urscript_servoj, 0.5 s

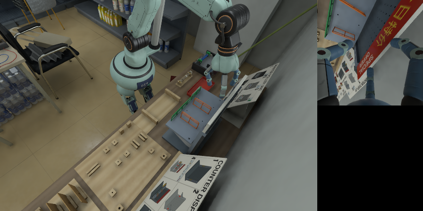R joints 0 13 77 1 67 -8, 555 9 423, 26 2 -97, 95 14 26, 86, tips 0 -47 147, 46 27 147, -45 26 147. Torso joints 276. Base. Camera 703 -486 898, -41 41 -82, 65 76 5
servoj([-0.0082, 0.2247, 1.3389, 0.0178, 1.1774, -0.1446])
rq_move(101)
set_thumb([0.000, -0.047, 0.147])
set_index([0.046, 0.027, 0.147])
set_middle([-0.045, 0.026, 0.147])
set_torso([0.276])
set_base([0.000, 0.000, 0.0000])

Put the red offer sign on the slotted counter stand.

servoj([0.0811, -0.0737, 1.6992, 0.0775, 0.9904, -0.2568])
rq_move(110)
set_thumb([0.000, -0.048, 0.147])
set_index([0.042, 0.024, 0.147])
set_middle([-0.042, 0.025, 0.147])
set_base([0.000, 0.000, 0.0001])
